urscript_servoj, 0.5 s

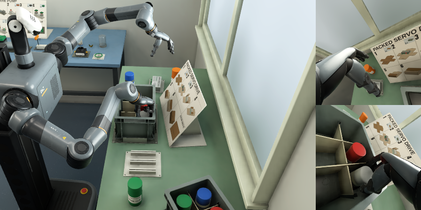R joints 61 32 -61 110 43 -73 35, 547 85 978, 11 -9 -99, 68 73 0, 39, tips 16 8 124, 27 83 125, 6 45 65, -14 43 57. L joints 84 92 -64 87 -102 81 -134, 603 390 1174, 0 1 -100, -87 -50 0, 96, tips 17 13 122, 29 -106 123, 6 -107 125, -18 -107 121. Torso joints 648. Base. Camera 649 -1011 1894, -3 79 -61, 100 7 4
servoj([1.0672, 0.5670, -1.0723, 1.9199, 0.7426, -1.2799, 0.6100]) # right
rq_move(151) # right
set_thumb([0.016, 0.008, 0.124]) # right
set_index([0.027, 0.083, 0.125]) # right
set_middle([0.006, 0.045, 0.065]) # right
set_ring([-0.014, 0.043, 0.057]) # right
servoj([1.4704, 1.5978, -1.1110, 1.5205, -1.7844, 1.4073, -2.3465]) # left
rq_move(0) # left
set_thumb([0.017, 0.013, 0.122]) # left
set_index([0.029, -0.106, 0.123]) # left
set_middle([0.006, -0.107, 0.125]) # left
set_ring([-0.018, -0.107, 0.121]) # left
set_torso([0.648])
set_base([0.000, 0.000, 0.0000])

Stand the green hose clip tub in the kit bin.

servoj([1.1266, 0.5745, -1.0065, 1.9403, 0.8238, -1.3513, 0.5990]) # right
rq_move(131) # right
set_thumb([0.017, 0.002, 0.123]) # right
set_index([0.028, 0.091, 0.125]) # right
set_middle([0.006, 0.044, 0.074]) # right
set_ring([-0.013, 0.041, 0.066]) # right
set_base([0.000, 0.000, 0.0001])
